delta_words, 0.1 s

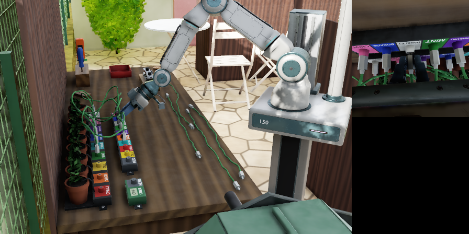R -222 637 1508, -74 65 -17, 22 0 -98, 15. Base. Camera 699, 0 39 92, 100 0 0

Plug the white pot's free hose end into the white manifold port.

R right 1 down 12 tipright 1 close 15 B500500500
